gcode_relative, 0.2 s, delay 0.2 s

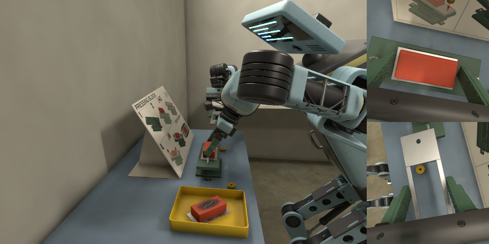R 475 -79 948, -3 51 -86, 100 5 0, 57. L 485 146 892, 51 3 -86, 5 -100 0, 101. Base. Camera 387 916 1229, 23 -93 -30, -97 -23 -3

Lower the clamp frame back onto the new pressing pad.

T1 G91 G1 X0.0 Y0.0 Z0.0 A0.0 B0.0 C0.0 S46.3
T2 G91 G1 X-1.2 Y1.2 Z19.9 A-1.5 B0.6 C2.5 S101.5
